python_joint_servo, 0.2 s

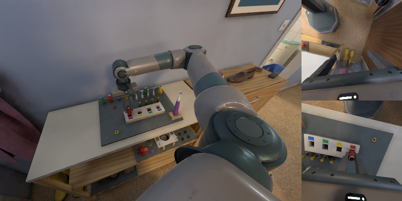R joints 87 54 -91 118 -94 87 -95, 525 -275 89, 0 0 -100, 34 94 0, 25. L joints -17 118 17 113 114 -78 29, 471 480 257, 0 0 -100, 0 100 0, 128. Torso joints 709. Base. Head -44 44. Camera 114 -57 598, 51 -50 -70, -70 -72 0
right.servo_j([1.513, 0.941, -1.596, 2.068, -1.636, 1.519, -1.662])
right.gripper.move(0.025)
left.servo_j([-0.300, 2.060, 0.294, 1.973, 1.991, -1.357, 0.503])
left.gripper.move(0.128)
torso.move(0.709)
base.move(0.000, 0.000, 0.000)
head.move(-0.770, 0.769)

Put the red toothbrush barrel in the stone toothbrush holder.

right.servo_j([1.506, 0.942, -1.598, 2.070, -1.645, 1.512, -1.664])
right.gripper.move(0.000)
left.servo_j([-0.298, 2.059, 0.293, 1.974, 1.990, -1.357, 0.504])
